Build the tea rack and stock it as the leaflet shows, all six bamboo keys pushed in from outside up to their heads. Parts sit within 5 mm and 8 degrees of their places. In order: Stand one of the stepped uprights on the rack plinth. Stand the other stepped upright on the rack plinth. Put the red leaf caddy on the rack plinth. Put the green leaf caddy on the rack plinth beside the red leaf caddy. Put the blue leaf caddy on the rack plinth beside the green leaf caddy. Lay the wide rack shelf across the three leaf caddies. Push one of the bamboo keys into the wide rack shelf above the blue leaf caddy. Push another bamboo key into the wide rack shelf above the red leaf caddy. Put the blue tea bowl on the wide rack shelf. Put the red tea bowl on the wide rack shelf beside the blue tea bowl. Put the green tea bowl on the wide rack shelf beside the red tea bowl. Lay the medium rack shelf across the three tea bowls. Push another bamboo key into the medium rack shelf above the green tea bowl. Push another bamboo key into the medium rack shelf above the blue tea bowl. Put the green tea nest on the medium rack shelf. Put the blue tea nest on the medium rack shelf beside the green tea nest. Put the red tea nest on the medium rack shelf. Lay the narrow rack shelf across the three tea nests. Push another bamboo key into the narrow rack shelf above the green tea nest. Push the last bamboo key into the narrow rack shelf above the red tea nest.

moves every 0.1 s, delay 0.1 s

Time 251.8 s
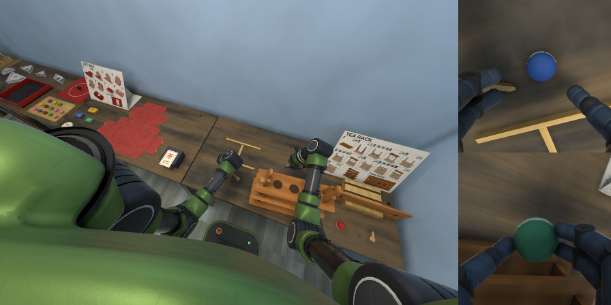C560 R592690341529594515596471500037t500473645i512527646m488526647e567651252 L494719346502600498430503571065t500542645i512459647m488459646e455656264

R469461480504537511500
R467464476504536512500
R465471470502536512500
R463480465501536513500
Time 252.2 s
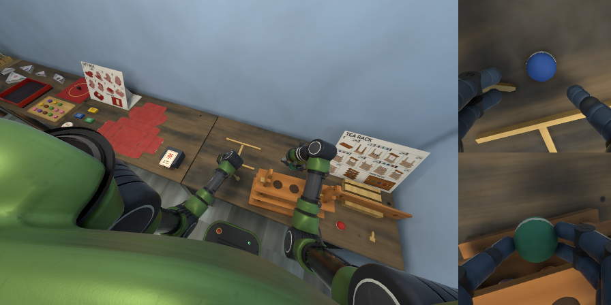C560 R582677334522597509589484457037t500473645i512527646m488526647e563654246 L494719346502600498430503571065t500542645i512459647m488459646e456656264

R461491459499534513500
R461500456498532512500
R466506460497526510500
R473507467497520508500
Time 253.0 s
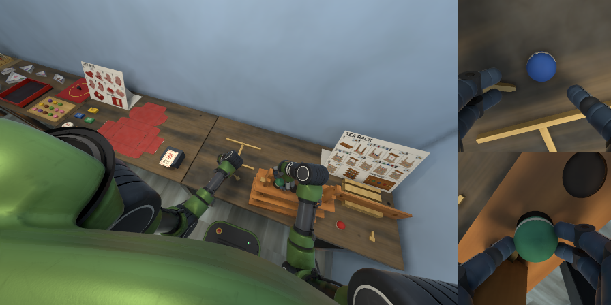C560 R561674313501600498550498413037t500473645i512527646m488526647e557656222 L495719347502600498430503571065t500542645i512459647m488459646e456656265

hold
R499505499
R499510499
R499512499
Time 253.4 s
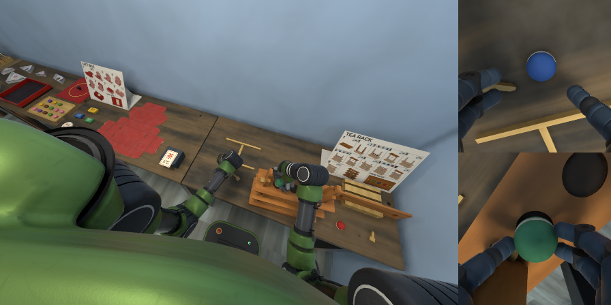C560 R561675312501600498549498413036t500473645i512527646m488526646e557656221 L495719346502600498430503571065t500542645i512459647m488459646e456656265

R500510499
R500509499
R500508499
hold
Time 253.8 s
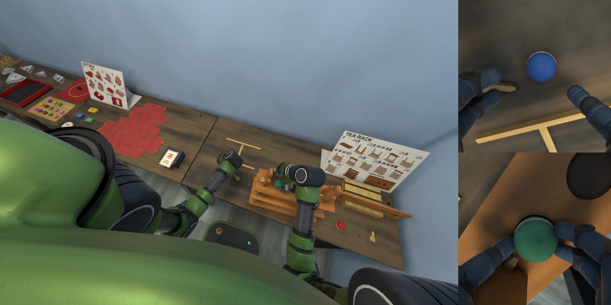C560 R561679313501600498549498413036t500473645i512527646m488526646e557656220 L495719346502600498430503571065t500542645i512459647m488459646e456656265

hold
hold
Rt500504499i500496499m500497499
Rt500499500i500499500m500499500
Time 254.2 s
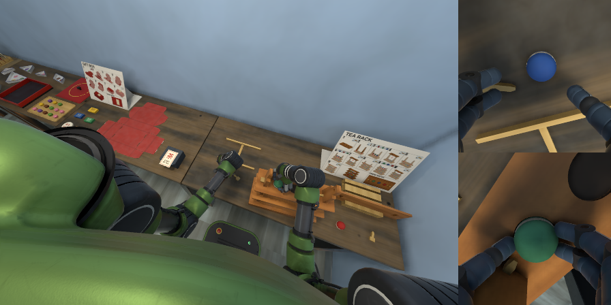C560 R561680313501600498549498413036t500473645i512527646m488526646e557656219 L495719347502600498430503571065t500542645i512459647m488459646e456656265

Rt500498500i500501500m500501500
Rt500497500i500503500m500502500
Rt500496500i500504500m500504500
Rt500491501i500508500m500508500
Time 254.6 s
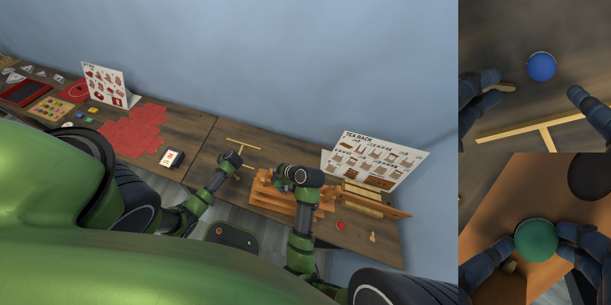C560 R561680313501600498549498413040t500472644i512530646m488529646e557656219 L495719347502600498430503571065t500542645i512459647m488459646e456656265

Rt500489501i500508500m500509500
Rt500489501i500506500
R499501499t500490501i500501500m500502500
hold
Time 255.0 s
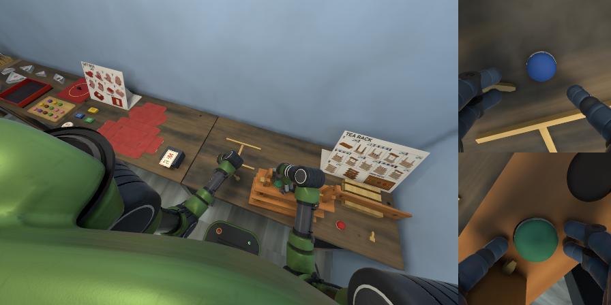C560 R561680313501600499549498413056t500464645i512537646m488537646e557656219 L495719347502600498430503571065t500542645i512459647m488459646e456656265

Rt500494501
hold
R500495499t500496501
R500485499
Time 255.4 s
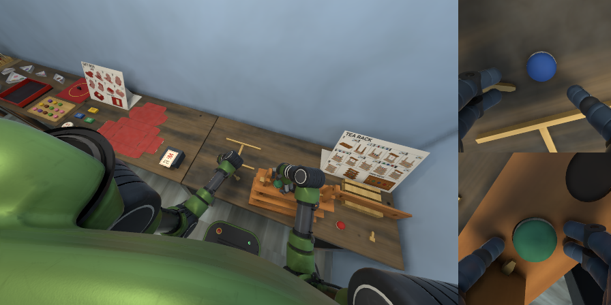C560 R561680313501600499549499413059t500461646i512536646m488536646e557656219 L495719347502600498430503571065t500542645i512459647m488459646e456656265

R500476500t500500501
R499472499t500504499
R499477499t500505499
R499486499
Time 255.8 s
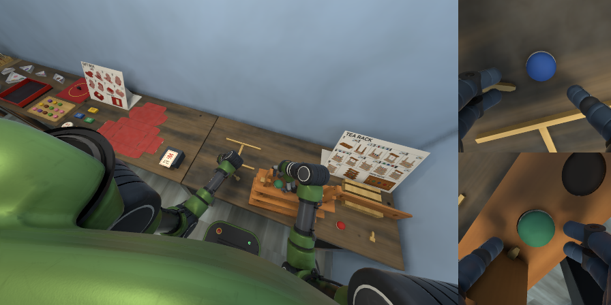C560 R561672312501600498549498413059t500460646i512536646m488536646e557656222 L495719346502600498430503571065t500542645i512459647m488459646e456656265

R500494499
hold
hold
hold
R514496504501506499500t500508500i500492500m500492500 L496504501500498501500
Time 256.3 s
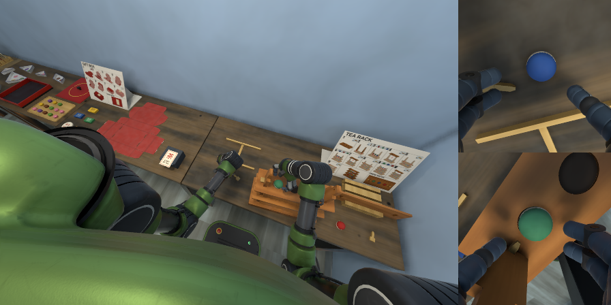C560 R561670313501600498549498413057t500463645i512536646m488536646e557656224 L495719346502600498430503571065t500542645i512459647m488459646e456656265

R530492509503512497500t500512500i500488500m500488500 L493508503500495501500
R548489514505518496500t500512500i500488500m500488500 L494507503
R557490516506521496500t500505500i500496500m500496500 L497503502
R562491517506523496500t500504499i500497499m500497499
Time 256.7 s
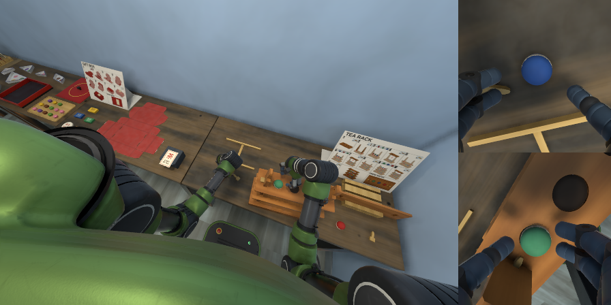C560 R570668316503600501539500408037t500473645i512527647m488527647e558656227 L493721347501600498427502569065t500542645i512459647m488459646e456656266

R563491517507523496500t500503500i500497500m500497500 L500500499501500500500
R564492516508522496500t500504500i500495500m500495500
R564493515509521496500
R564493515510520496500i500499500m500499500
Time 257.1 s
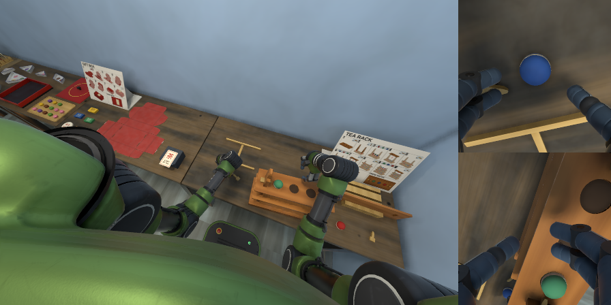C560 R592665322508599507512506401029t500477645i512523646m488523646e561656233 L493721347501600499427502568065t500542645i512459647m488459646e456656265

R564493514511519496500t500506498i500496499m500496499
R565492514512519496500t500501500i500499500m500499500 L499499500
R565493513512518496500t500504499i500497499m500497499
R565492513513517496500t500498501i500501500m500501500
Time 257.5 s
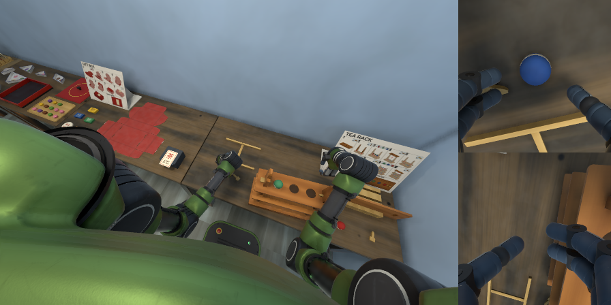C560 R615663328514598517489518402021t500481644i512519646m488519646e565655238 L493721347501600499427502568065t500542645i512459647m488459646e456656265

R564492512513517497500t500498501i500501501m500501501
R564491511514516497500i500501501m500501501
R562491510515515498500
R554492508514513498500
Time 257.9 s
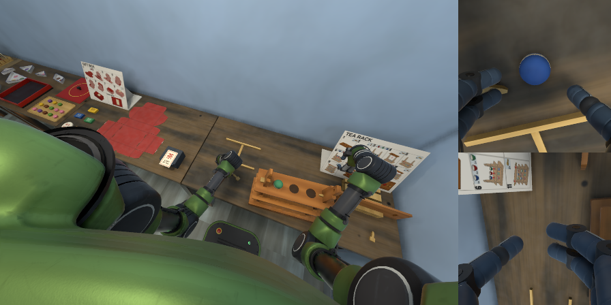C560 R638660333521594528470533410023t500480645i512520647m488520647e572653243 L493721347501600499427502568065t500542645i512459647m488459646e456656265

R543493506512511498500
R526494503
R511497501
R502498500
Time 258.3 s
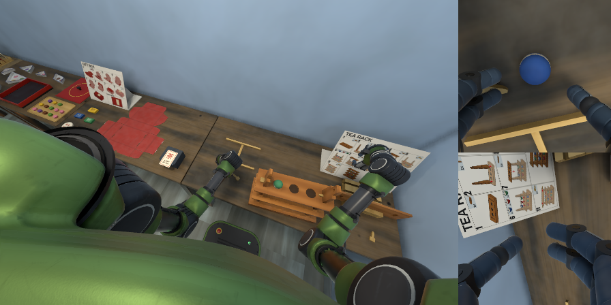C560 R654658336527589537459545421024t500479646i512520647m488520647e577652245 L492721347501600499427502568065t500542645i512459647m488459646e456656265

hold
hold
hold
L500510500
L500520500
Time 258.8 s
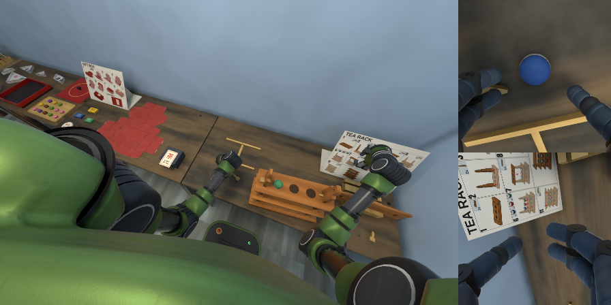C560 R655658336527588538459546421024t500479646i512520647m488520647e577652245 L493721347501600499427502568065t500542645i512459647m488459646e456656265

L500527500
L499527500
L499524500
L499521499
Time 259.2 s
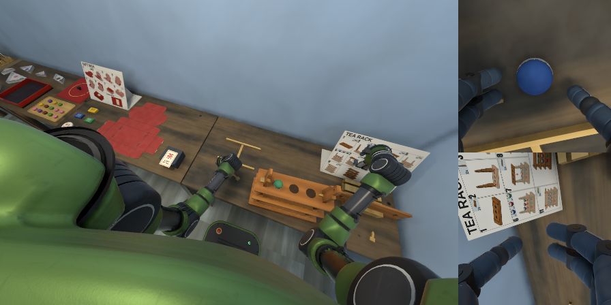C560 R655658336527588538459546421024t500479646i512520647m488520647e577652245 L493729348501600499427502568065t500542645i512459647m488459646e457656267

L499513499
hold
hold
hold
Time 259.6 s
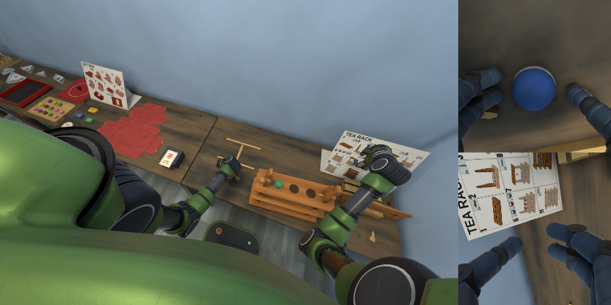C560 R655658336527588538459546421024t500479646i512520647m488520647e577652245 L493735348501600499427502568065t500542645i512459647m488459646e457656268

Lt500496500i500504500m500504500
Lt500495500i500505500m500505500
Lt500495500i500505500m500505500
Lt500495500i500505500m500505500
Lt500495500i500505500m500505500
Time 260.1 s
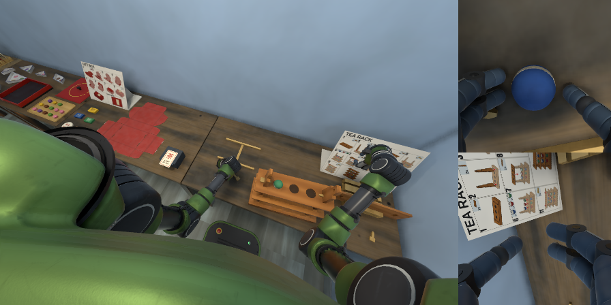C560 R655658336527588538459546421024t500479646i512520647m488520647e577652245 L493735348501600499427502568056t500537645i512464647m488464646e457656268

Lt500495500i500505500m500505500
Lt500495500i500505500m500505500
Lt500495500i500505500m500505500
Lt500495500i500505500m500505500
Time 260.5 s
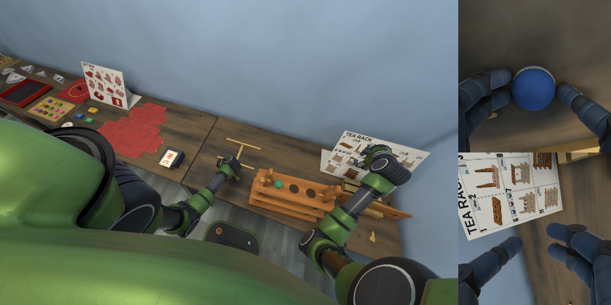C560 R655658336527588538459546421024t500479646i512520647m488520647e577652245 L493735348501600499427502568045t500531645i512469647m488469647e457656268

Lt500495500i500505500m500505500
Lt500495500i500505500m500505500
Lt500499500i500501500m500501500
Lt500496499i500504499m500503499
Lt500492497i500506498m500506498
L500499500t500491497i500507498
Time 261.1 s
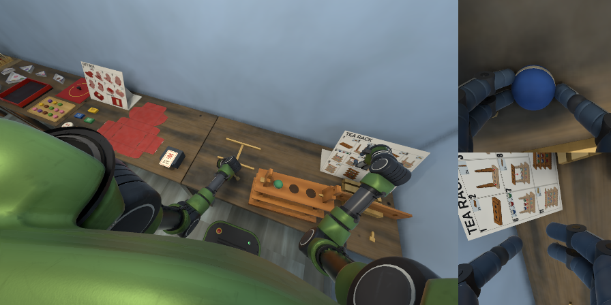C560 R655658336527588538459546421024t500479646i512520647m488520647e577652245 L493735348501600499427502568038t500528646i512473647m488473647e457656268

L500491500t500491497i500508498m500507498
L500482499
L499477499t500492498
L499478499
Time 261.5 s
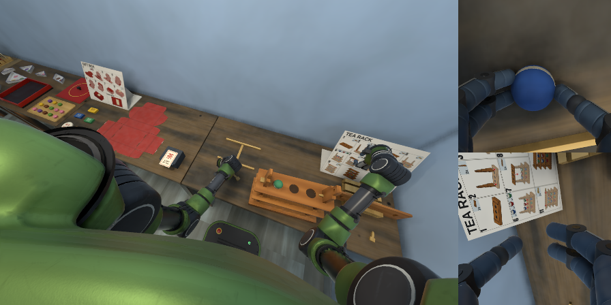C560 R655658336527588538459546421024t500479646i512520647m488520647e577652245 L493731348501600499427502568036t500527645i512473647m488473646e457656267

L499485499
L499492499
hold
hold
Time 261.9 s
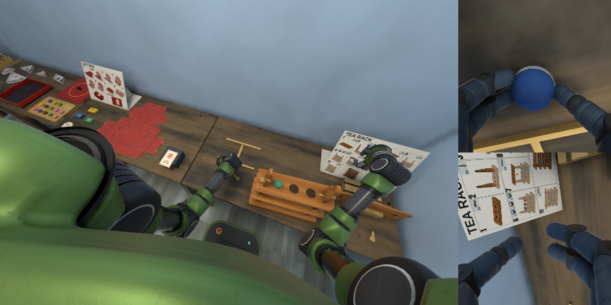C560 R655658336527588538459546421024t500479646i512520647m488520647e577652245 L493727348501600499427502568036t500527645i512473647m488473646e456656266

hold
L511490503499502499500
L525480507498505499500
L538469511498507499500
L545463512498509499500
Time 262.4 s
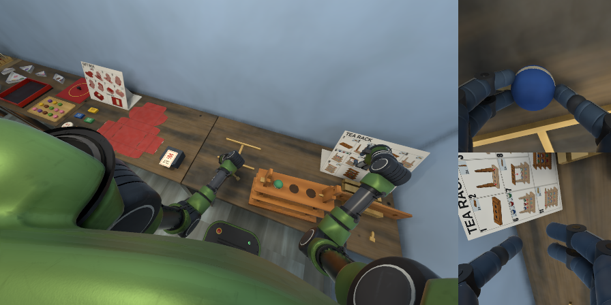C560 R655658336527588538459546421024t500479646i512520647m488520647e577652245 L498722349502600497429503571036t500527645i512473647m488473646e458656268

L549460511498510498500
L550458510498510498500
L549458508499510497500
L550458507500510497500
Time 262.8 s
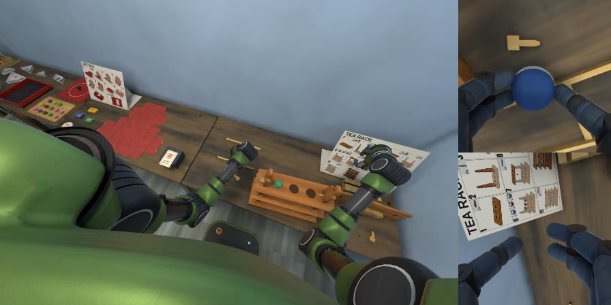C560 R655658336527588538459546421024t500479646i512520647m488520647e577652245 L515709353503600495438506578036t500527645i512473647m488473646e466654276

L550458504500511497500
L551459501500511497500
L551460496501512497500
L551461491501514497500
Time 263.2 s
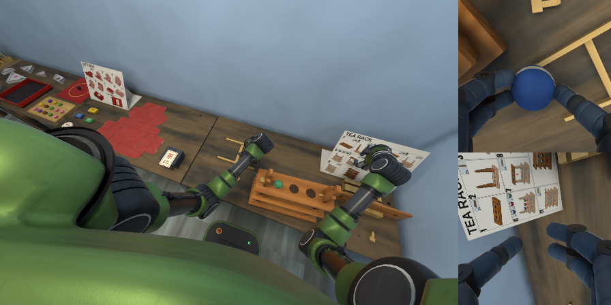C560 R655658336527588538459546421024t500479646i512520647m488520647e577652245 L533694355506600495449508586036t500527645i512473647m488473646e476650283

L551463484501516498500
L550465478501518498500
L549469471501519499500
L548472465501520500500
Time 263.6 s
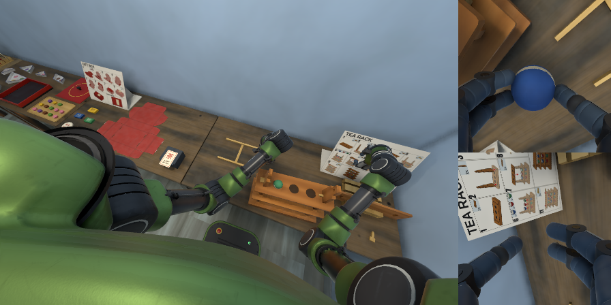C560 R655658336527588538459546421024t500479646i512520647m488520647e577652245 L552682350507600495468507594036t500527645i512473647m488473646e485647286

L546476459501521500500
L543480455501521500500
L539485451502521500500
L535490447502521500500
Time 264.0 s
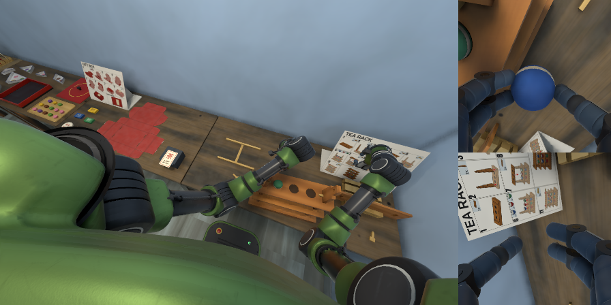C560 R655658336527588538459546421024t500479646i512520647m488520647e577652245 L568674336505600495492505600036t500527645i512473647m488473646e493644283

L528497443502521501500
L522502441502520502500
L514507447502517503500
L508507456501514502500
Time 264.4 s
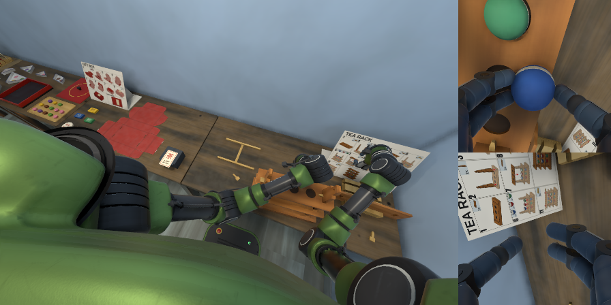C560 R655658336527588538459546421024t500479646i512520647m488520647e577652245 L578673316502600497517502598036t500527645i512473647m488473646e496644276

L503505473
L500502487500504500500
hold
hold
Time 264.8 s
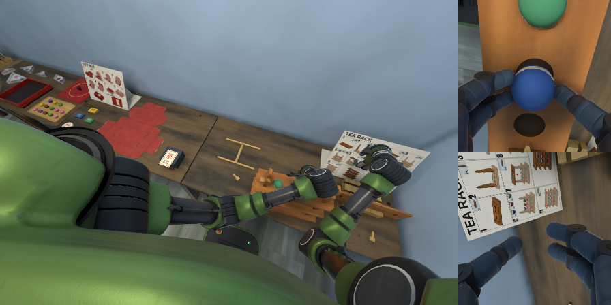C560 R655658336527588538459546421024t500479646i512520647m488520647e577652245 L580675307500600498527502596036t500527645i512473647m488473646e496645272

L499499500
L499500500
L499504500
L499509500
L498511500
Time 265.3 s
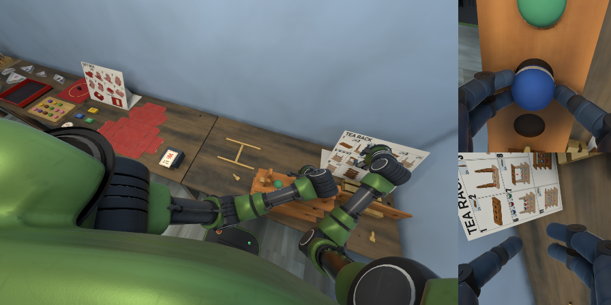C560 R655658336527588538459546421024t500479646i512520647m488520647e577652245 L580675307500600498527502596036t500527645i512473647m488473646e495645272

L498511500
L498509499
L499507499
L499504499
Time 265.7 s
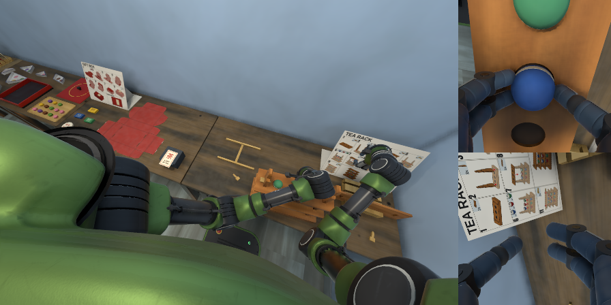C560 R655658336527588538459546421024t500479646i512520647m488520647e577652245 L580679307500600498527502596036t500527645i512473647m488473646e494645271

hold
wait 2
Lt500496499i500504499m500504499
Lt500501500i500501500m500501500
Lt500502500i500498500m500499500
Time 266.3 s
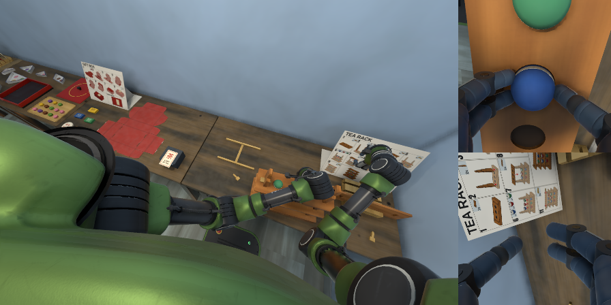C560 R655658336527588538459546421024t500479646i512520647m488520647e577652245 L580680308500600498527502596036t500527645i512473647m488473646e494646271

Lt500503500i500497500m500497500
Lt500504500i500496500m500496500
Lt500508501i500492500m500492500
Lt500510501i500491500m500492500
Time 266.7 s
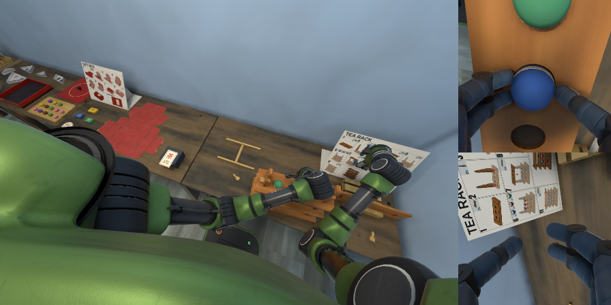C560 R655658336527588538459546421024t500479646i512520647m488520647e577652245 L580680308500600498527502596041t500529644i512471646m488470646e494646271

Lt500511501i500491500
Lt500510501i500497500m500498500
Lt500508501i500501500
hold
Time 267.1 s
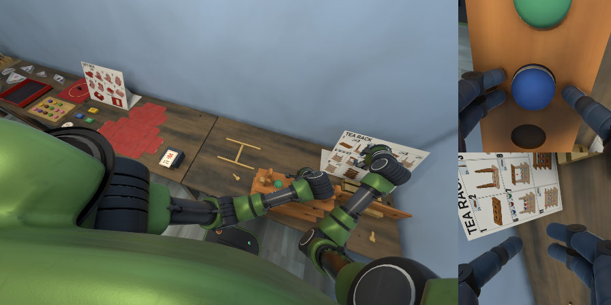C560 R655658336527588538459546421024t500479646i512520647m488520647e577652245 L580680308500600498527501596057t500537645i512462646m488463646e494646271

hold
L498496500
L498486500t500503501
L499476500t500501500
L499471499t500496500
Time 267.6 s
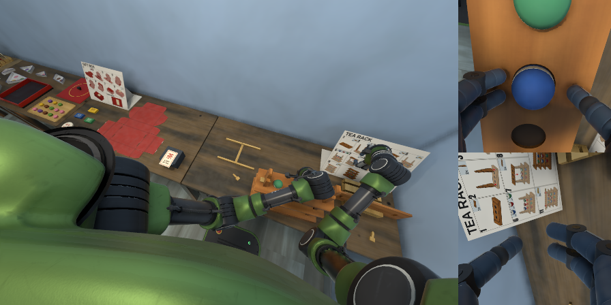C560 R655658336527588538459546421024t500479646i512520647m488520647e577652245 L580679308500600498527502596061t500542646i512464646m488463646e495645271

L498476499
Lt500496500
hold
hold
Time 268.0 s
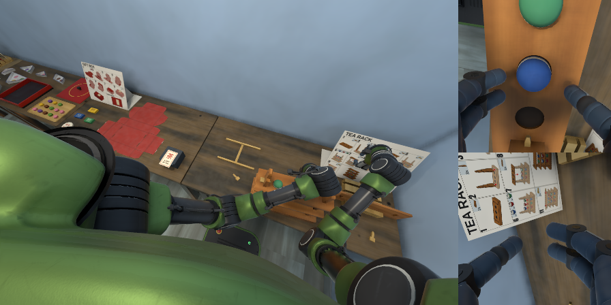C560 R655658336527588538459546421024t500479646i512520647m488520647e577652245 L580670308500600498527502596057t500538646i512464646m488463646e497644272

hold
hold
L499499499
L503495504500501499500t500505500i500495500m500496500
L510489513501503498500
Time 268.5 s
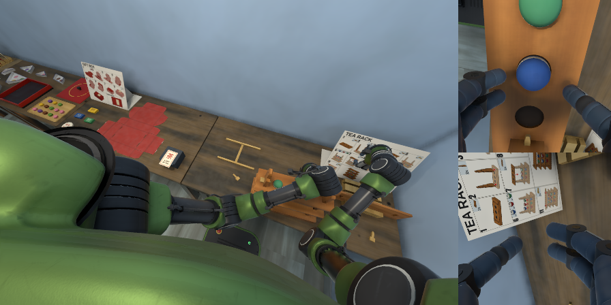C560 R655658336527588538459546421024t500479646i512520647m488520647e577652245 L580670308500600498527502596057t500537646i512464646m488463646e497644272

L518485525502505497500m500496500
L526486536503507495500
L531490543504508493500
L533493546506509491500
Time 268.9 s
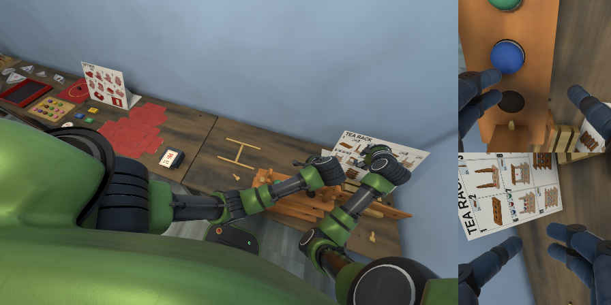C560 R655658336527588538459546421024t500479646i512520647m488520647e577652245 L588666317504600500533499594065t500542646i512459646m488459646e501641275

L533495546507509489500
L532496546507508489500
L528497541506507489500
L524498535505506490500
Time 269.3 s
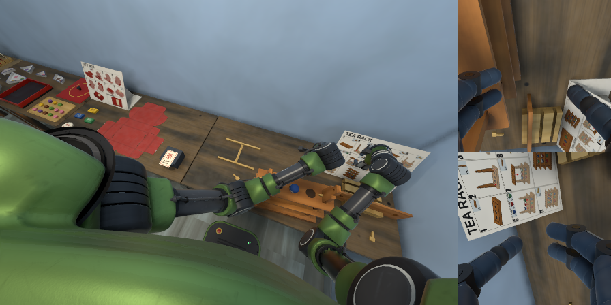C560 R655658336527588538459546421024t500479646i512520647m488520647e577652245 L600665334515599506542488590066t500542646i512459646m488459646e506636282

L516499525504504492500
hold
L502499504
hold
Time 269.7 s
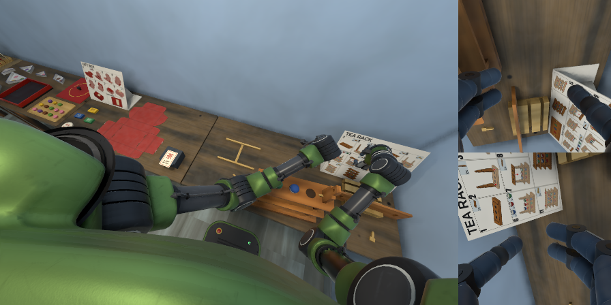C560 R655658336527588538459546421024t500479646i512520647m488520647e576652245 L605664342523597509545481587066t500542646i512459646m488459646e508633286

hold
hold
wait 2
L498499500
hold
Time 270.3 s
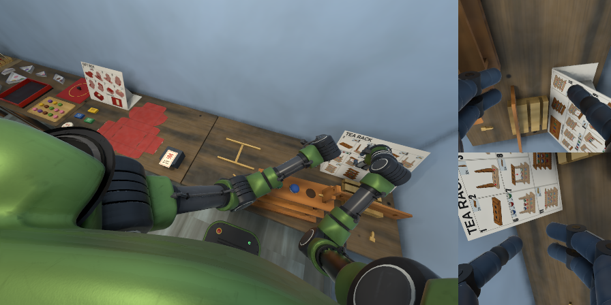C560 R655658336527588538459546421024t500479646i512520647m488520647e576652245 L606664342523597510545480587066t500542646i512459646m488459646e508634286

hold
L498499499 B500498500
B498492500
B496482500
B495473500
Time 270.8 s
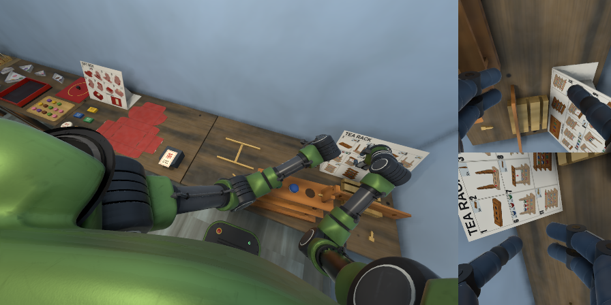C560 R656657336528588538459546421024t500479646i512520647m488520647e577652244 L606664342524597510545481587066t500542646i512459646m488459646e508634286

B494464500
B492457500
B490451501
B490446501
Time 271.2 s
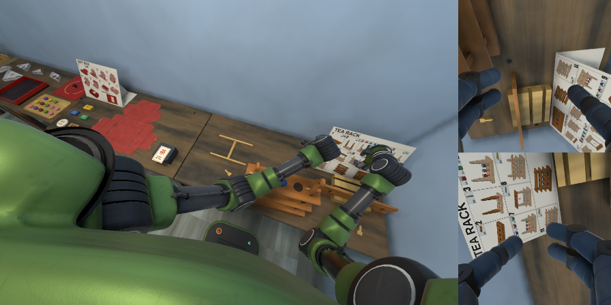C560 R655658336527588538459546421024t500479646i512520647m488520647e575652246 L606664342523597510545480587066t500542646i512459646m488459646e506634287

B489443500
B489442500
B489443501
B490444501
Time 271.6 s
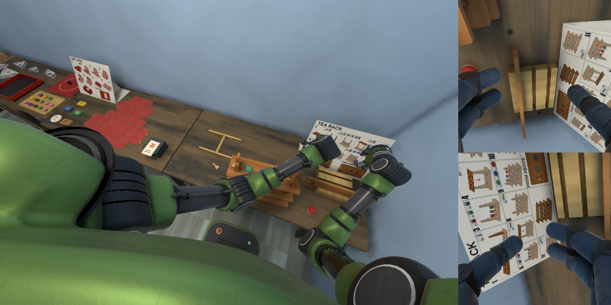C560 R655658336527588538459546421024t500479646i512520647m488520647e574652246 L606664342523597510545480587066t500542646i512459646m488459646e505634288

B490447500
B491452500
B492459500
B493466500
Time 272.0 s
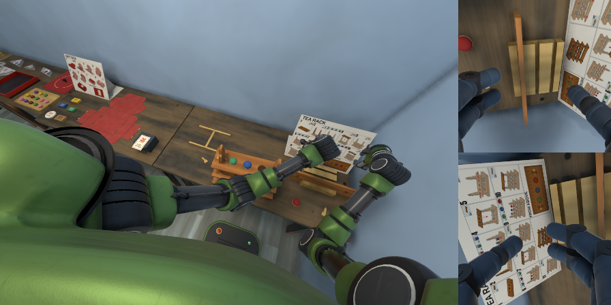C560 R654658336527588538459546421024t500479646i512520647m488520647e573652247 L605664342523597510545480587066t500542646i512459646m488459646e505634288

B495474500
B497484500
B499493500
hold
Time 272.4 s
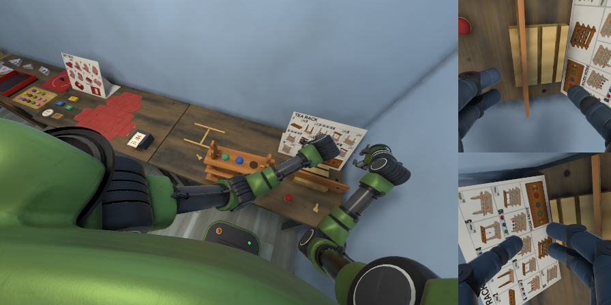C560 R654658337527588538459546421024t500479646i512520647m488520647e575652246 L604664343523597510545480587066t500542646i512459646m488459646e506634287

hold
hold
hold
hold
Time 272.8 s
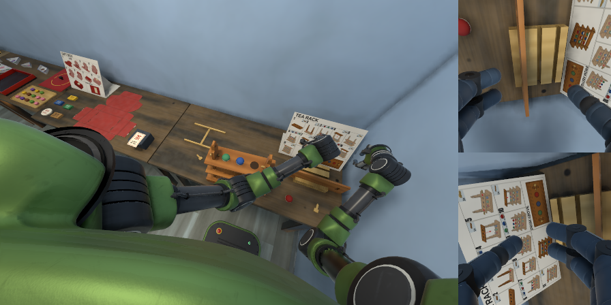C560 R655658336527588538459546421024t500479646i512520647m488520647e577652244 L606664342523597510545480587066t500542646i512459646m488459646e508634286

L497512492500501503500
L493525486499503505500
L489540479498505508500
R497498500 L488546475498506509500
